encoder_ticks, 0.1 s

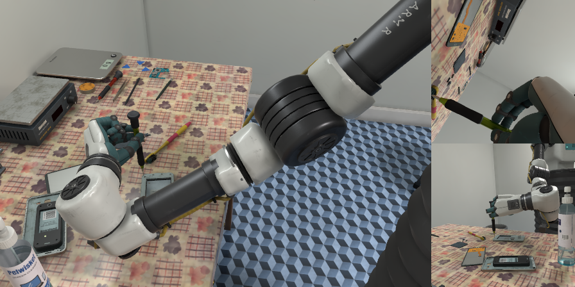R joints 27 20 36 -57 -99 34, 310 -573 127, -92 -35 -20, 36 -93 1, 4, tips 15 37 124, 24 57 125, 6 57 125, -10 37 58, -21 40 53. Torso joints 401. Camera 508 -36 577, -45 -62 -65, -82 58 1
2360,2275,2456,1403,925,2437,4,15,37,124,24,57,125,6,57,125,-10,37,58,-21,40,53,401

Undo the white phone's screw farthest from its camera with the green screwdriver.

2356,2276,2460,1404,925,2435,0,18,64,112,21,44,120,5,42,117,-10,37,58,-21,41,53,401
